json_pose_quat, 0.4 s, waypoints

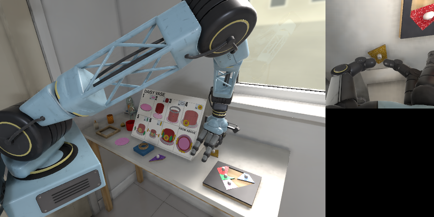R 708 -59 794, -7 5 -100, -99 -13 6, 18, tips 0 -22 158, 30 125 157, 0 19 160, -30 124 157. Camera 102 -534 1326, 52 77 -38, 81 -58 -6
{"arm": {"position": [0.708, -0.059, 0.794], "rotation": [0.003, 0.752, -0.658, -0.044], "gripper": 0.018, "thumb": [0.000, -0.022, 0.158], "index": [0.030, 0.125, 0.157], "middle": [0.000, 0.019, 0.160], "ring": [-0.030, 0.124, 0.157]}}

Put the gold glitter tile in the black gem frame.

{"arm": {"position": [0.707, -0.061, 0.770], "rotation": [0.000, 0.755, -0.654, -0.047], "thumb": [0.000, -0.023, 0.158], "index": [0.030, 0.124, 0.157], "middle": [0.000, 0.018, 0.160]}}
